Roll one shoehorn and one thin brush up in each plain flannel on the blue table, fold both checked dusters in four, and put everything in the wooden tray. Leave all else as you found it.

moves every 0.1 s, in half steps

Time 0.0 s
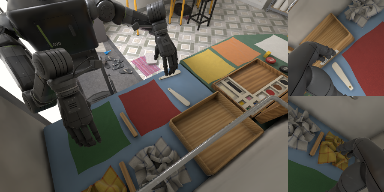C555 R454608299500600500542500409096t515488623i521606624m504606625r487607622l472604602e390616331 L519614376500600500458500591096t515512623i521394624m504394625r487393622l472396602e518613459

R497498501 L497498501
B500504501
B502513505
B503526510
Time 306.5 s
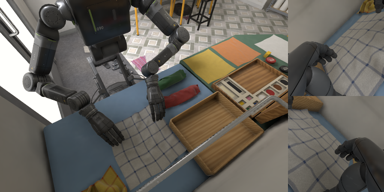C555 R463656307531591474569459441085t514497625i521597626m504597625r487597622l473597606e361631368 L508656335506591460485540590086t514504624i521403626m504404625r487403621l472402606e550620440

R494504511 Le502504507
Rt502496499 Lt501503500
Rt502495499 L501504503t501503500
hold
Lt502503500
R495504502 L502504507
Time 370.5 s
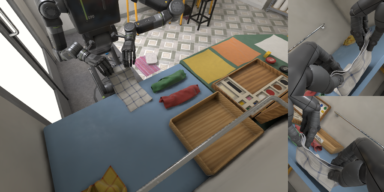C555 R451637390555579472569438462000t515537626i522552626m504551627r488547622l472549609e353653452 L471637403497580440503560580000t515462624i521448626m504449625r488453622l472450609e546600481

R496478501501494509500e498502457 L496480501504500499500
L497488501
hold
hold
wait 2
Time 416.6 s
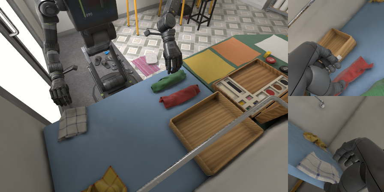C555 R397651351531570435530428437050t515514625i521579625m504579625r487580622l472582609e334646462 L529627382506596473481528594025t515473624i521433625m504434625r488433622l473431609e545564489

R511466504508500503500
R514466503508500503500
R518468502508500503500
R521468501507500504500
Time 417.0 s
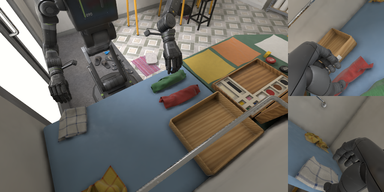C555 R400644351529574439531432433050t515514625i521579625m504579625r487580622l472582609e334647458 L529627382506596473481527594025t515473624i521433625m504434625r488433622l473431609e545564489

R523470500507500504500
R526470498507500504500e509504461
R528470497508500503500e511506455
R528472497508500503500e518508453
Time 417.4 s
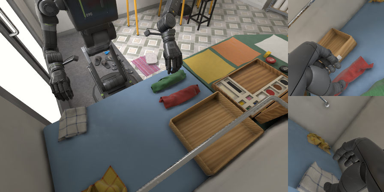C555 R405639351527577442533436430050t515514625i521579625m504579625r487580622l472582609e336648450 L529627382506596473481528594025t515473624i521433625m504434625r488433622l473431609e545564489

R529476495508500503500e524508455
R525480496507500504500e524504462
R520484496e519502470
R513490498504498501500e513502481
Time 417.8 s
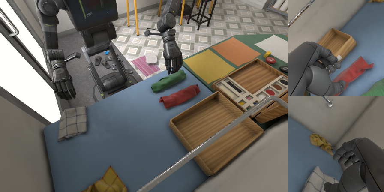C555 R411635350525581446535441427050t515514625i521579625m504579625r487580622l472582609e341649442 L529627381506596473481527594025t515473624i521433625m504434625r488433622l473431609e545564489

R504494499e505502491
Re501500498
hold
hold
B503500500
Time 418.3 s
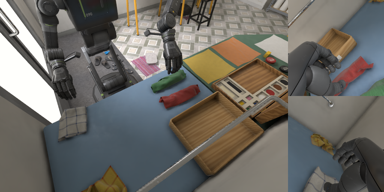C555 R411635350525581447535441427050t515514625i521579625m504579625r487580622l472582609e342649441 L529627382506596473481527594025t515473624i521433625m504434625r488433622l473431609e545564489

B513500500
B527500501
B539500501
B548500501
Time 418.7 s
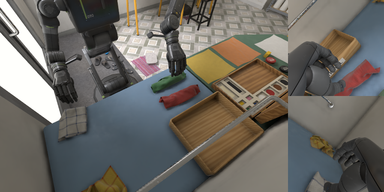C555 R416634342526581447535441427050t515514625i521579625m504579625r487580622l472582609e347649432 L534626374506596473481528594025t515473624i521433625m504434625r488433622l473431609e551564481

B554500500
B556500501
B553500501
B546500501
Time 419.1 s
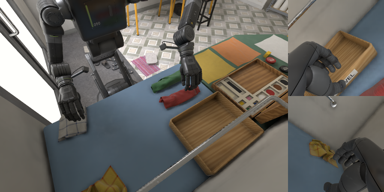C555 R430635321526581447536442427050t515514625i521579625m504579625r487580622l472582609e360649412 L548627352506596473481527594025t515473624i521433625m504434625r488433622l473431609e563564461

B537500500
B525500500
B511500500
hold
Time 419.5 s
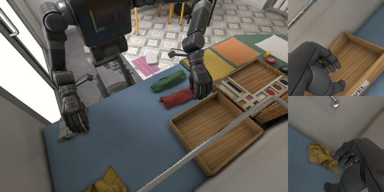C555 R436635310525581448536442427050t515514625i521579625m504579625r487580622l472582609e366649402 L554627342505596474481527594025t515473624i521433625m504434625r488433622l473431609e570564451

hold
hold
hold
hold
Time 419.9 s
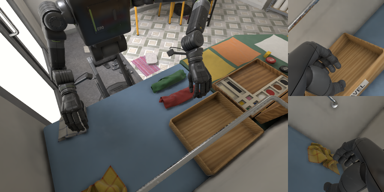C555 R435634312526581447535441427050t515514625i521579625m504579625r487580622l472582609e366649402 L553626344506596473481528594025t515473624i521433625m504434625r488433622l473431609e569564451

hold
hold
hold
R508498482502502501500t500496500i500505500m500505500r500505500l500504500
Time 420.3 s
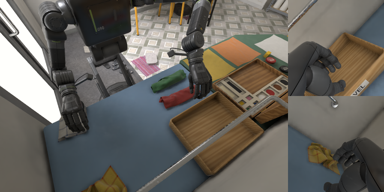C555 R435635311526581447536441427050t515514625i521579625m504579625r487580622l472582609e366649402 L554627343506596473481527594025t515473624i521433625m504434625r488433622l473431609e569564451

R521498458504504501500t500490500i500510500m500510500r500510500l500510499
R533500435506504502500t500485500i500515500m500515500r500515500l500513497
R538500426506504502500t500484500i500516500m500516500r500516500l500513496
R539500424506506502500
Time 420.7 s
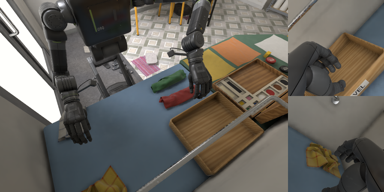C555 R441635300523583450534445424079t515500625i521594625m504594626r487594622l473594608e375649390 L554627343506596473481527594025t515473624i521433625m504434625r488433622l473431609e569564451

R538498426506506502500
R537500428505504504500t500498500
R537500430503504503500
R535502434504502501500
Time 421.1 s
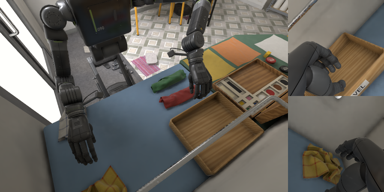C555 R450636284519586452533449421090t515494625i521600625m504599625r487600622l473598606e387646377 L554627343506596473481527594025t515473624i521433625m504434625r488433622l473431609e569564451

R535504436502502501500
R534504438502502501500
R533506440
R533512441
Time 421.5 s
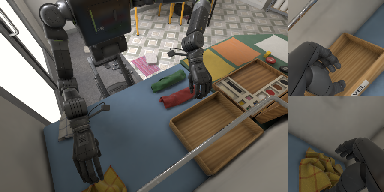C555 R457637271518587454532451419090t515494625i521600625m504599625r487600622l473598606e396641367 L554627343506596473481527594025t515473624i521433625m504434625r488433622l473431609e569564451

R531520445
R530530451
R525538458
R519538469
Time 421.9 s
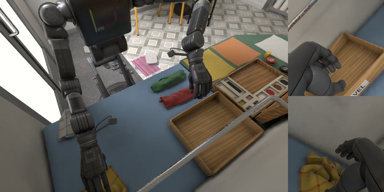C555 R463642261518587454532450419090t515494625i521600625m504599625r487600622l473598606e403637362 L554627343506596473481527594025t515473624i521433625m504434625r488433622l473431609e569564451

R512528479
R505514491
R501502498
hold
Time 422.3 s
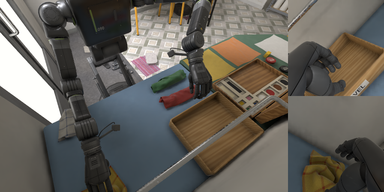C555 R466647257518587454532450419090t515494625i521600625m504599625r487600622l473598606e405636361 L554627343506596473481527594025t515473624i521433625m504434625r488433622l473431609e569564451

hold
hold
hold
R497496501
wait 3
R497504501
R497512501
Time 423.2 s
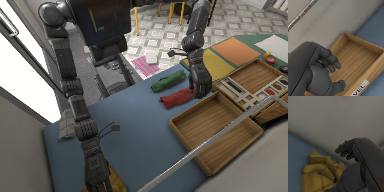C555 R466648257518587454532450419090t515494625i521600625m504599625r487600622l473598606e405636362 L554627343506596473481527594025t515473624i521433625m504434625r488433622l473431609e569564451

R499522502
R499524502
R499524504
R497520501
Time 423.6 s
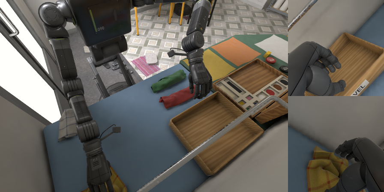C555 R466653257518587454532450419090t515494625i521600625m504599625r487600622l473598606e405637363 L554627343506596473481527594025t515473624i521433625m504434625r488433622l473431609e569564451

R499516502
R499510502
R497506501
hold
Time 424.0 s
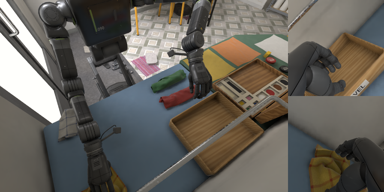C555 R466655257519587454532450420090t515495625i521600625m504599625r487600622l473598606e405637363 L554627343506596473481528594025t515473624i521433625m504434625r488433622l473431609e569564451

hold
hold
R506504508t500499499
R516504516
R525504526t501498499e505508510
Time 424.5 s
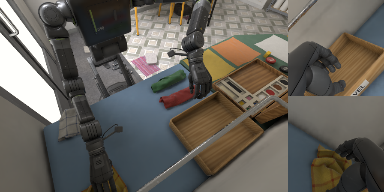C555 R468655259518587454532450419088t514497624i521600625m504599625r487600622l473598606e406638364 L554627343506596473481527594025t515473624i521433625m504434625r488433622l473431609e569564451

R529502531e501508509
R533502534t502496499e504508512
R533502534t503496500e504508512
R532502536e501506509
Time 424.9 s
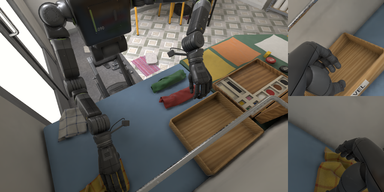C555 R474655265518587453532450420089t514495624i521600625m504599625r487600622l473598606e407639366 L554627343506596473481527594025t515473624i521433625m504434625r488433622l473431609e569564451

R530502536e496504505
R530502536e497504503
R530504536t502497499e504506508
R530504536e504504508
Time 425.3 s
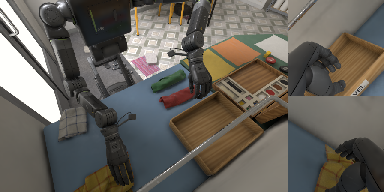C555 R481655272518587454532450420089t515495625i521600625m504599625r487600622l473598606e406640367 L554627343506596473481527594025t515473624i521433625m504434625r488433622l473431609e569564451

R529504538t502496499e501502504
R528502537e496500499
R528502537e496500499
R527504539e503502503
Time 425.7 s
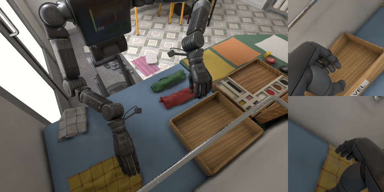C555 R486655280518587454532450419090t515494624i521600625m504599625r487600622l473598606e406640367 L554627343506596473481527594025t515473624i521433625m504434625r488433622l473431609e569564451

R527504539502498501500
R527504539e506504506
R527504539502498501500e502500501
R524504540e502500501
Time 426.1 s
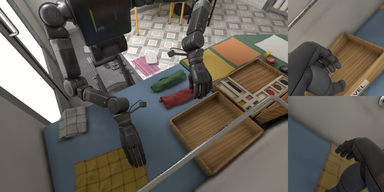C555 R491655286518587455533451419090t515494624i521600625m504599625r487600622l473598606e407640367 L554627343506596473481527594025t515473624i521433625m504434625r488433622l473431609e569564451

R524504540503498499500e501500498
R523504538503498499500e499498496
R519504532502498501500e503498499
R514504528e505502504
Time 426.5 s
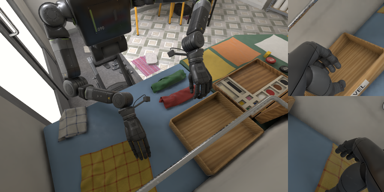C555 R496655294519588457535453419090t515494624i521600625m504599625r487600622l473598606e407640367 L554627343506596473481527594025t515473624i521433625m504434625r488433622l473431609e569564451

R509504522
R504504512
hold
R499504504
hold
R499504502500500500500
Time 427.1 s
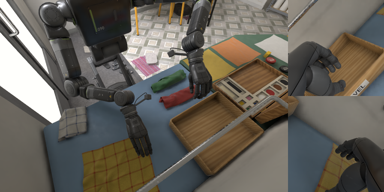C555 R498655296519588457535453419090t515494624i521600625m504599625r487600622l473598606e408640368 L554627343506596473481527594025t515473624i521433625m504434625r488433622l473431609e569564451

hold
R495496502t501501500i500498500r500495500l500498501 L491498497498502499500t500506500i500494500m500494500r500494500l500494500
R490480503t500507501i500496501m500498500r500494500l500497502 L476498490494508500500t500512500i500489500m500488500r500489500l500490500
R485468501t499502501i500499501m501500500r500497500l500499501 L460500480490512499500t500516500i500484500m500484500r500488500l500484500
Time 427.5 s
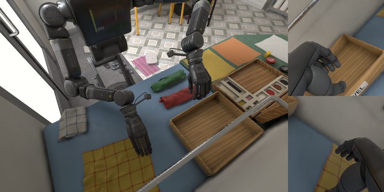C555 R497654296518588457535453419088t516495624i521598625m504599625r487596622l473596606e408640367 L552627342505596471483529594034t515478624i521428625m504428625r488428622l472426609e569565451

R478466497t499507501i500496501m500498500r500497500l500498501 L450502472490514499500t500518500i500482500m500482500r500486500l500483500
R468472493t500499499i500500499r500503500l500502499 L444506466492514499500t500518500i500482500m500482500r500483500l500483498
R460476488t500503500i500499500m500499500r500499500l500499500 L444508460492512499500t500515500i500486500m500486500r500483500l500488497
R455480484502500501500t500507500i500498500m500497500r500503500l499503499 L444512460494512498500r500488500l500493497e482518454
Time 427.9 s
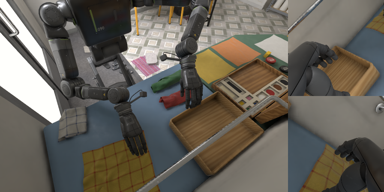C555 R491648295519588457535453419083t515499625i521596626m504597625r487596622l473595607e403639366 L541628335503594465492535593077t515499624i521407626m504407625r488409622l472406607e568570444

R450484481t500498500i500501500m500499500l499503499 L446512460496510499500e480514453
R445486477502500501500 L446510460496508501500i500499500e478516452
R441488475t500494499m500501500 L444514460496508501500m500499500
R440488473502500501500 L441510456496508499500
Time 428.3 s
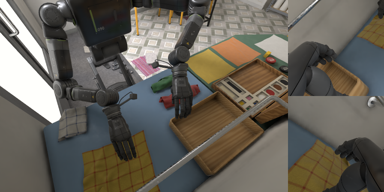C555 R482646291518589458535454418083t515498625i521596626m504596625r487597622l472597606e395638363 L532631327501593463498537593085t515503624i521404626m504404625r488403622l473404607e563573434

R440492473504500501500 L440512454498508499500
R441494475 L438512453498506499500
R444494479e452482492 L438512453497506501500e457516445
R442496478502500501500e450482491 L438514451497506501500e454514444
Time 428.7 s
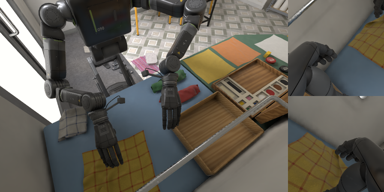C555 R470645285518590460535456418085t515497624i521597626m504597625r487597622l472598606e385635361 L519634317499592462503538592085t515503624i521403626m504403625r488403622l473404607e556577423

R438498477 L438514451498506499500
R436502478502500501500 L438518453498506499500
R434500477502500501500 L442514455498506499500
R434502477 L447518458497504501500
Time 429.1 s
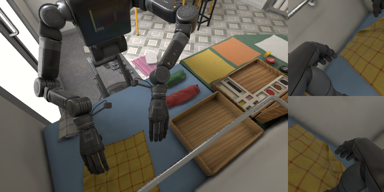C555 R455645279517590461536457417085t515497624i521597626m504597625r487597622l472598606e374632361 L505638305497592461508539592085t515503624i521403626m504403625r488403622l473404607e545580412

R436506478501500503500 L450520462497504501500
R441506480501500503500 L454524467e448520465
R449508482502500501500 L461524472498502499500
R462510487502500501500 L468526476498502499500
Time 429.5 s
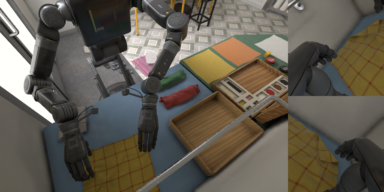C555 R443647274516591462536459416085t515497624i521597626m504597625r487597622l472598606e365628361 L495644297496592460510540591085t515503624i521403626m504403625r488403622l473404607e535585405

R477512494 L474528483
R488518498 L482534490
R496532501 L489542496
R499536502 L494544498
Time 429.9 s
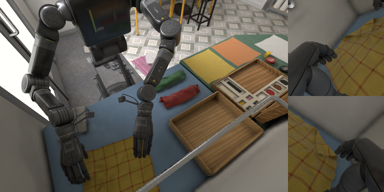C555 R439651273516591463536459416085t515497624i521597626m504597625r487597622l472598606e363629363 L491650294496592460510540591085t515503624i521403626m504403625r488403622l473404607e529591402

R503532503 L496536501
R501520503 L499522502
hold
hold
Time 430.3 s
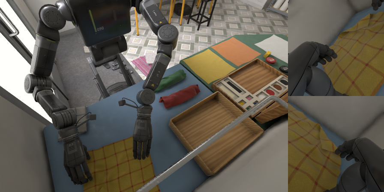C555 R439656273516591463536459416084t515498624i521597626m504597625r487597622l472598606e364630364 L490656293496591460510540591084t515502624i521403626m504403625r488403622l473404607e526596402

hold
R508502509 L508502509
R517502518500498500500 L517502518t501502500
R526502530500496500500t501498500 L526502528
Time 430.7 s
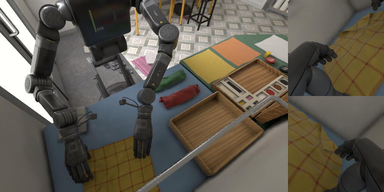C555 R440656274516591463536459416083t514498625i521597626m504597625r487597622l472598606e364631364 L491656294496592460510540591083t515501625i521403626m504403625r488403622l473404607e528596403

R530502536500494500500 L532502536500498500500
R531502540t502497500e501508509 L533502539t499505499
R530502542500494500500e501508511 L533502541498496499500
R528502541500494500500t503496499e502510513 L528502541t499505499
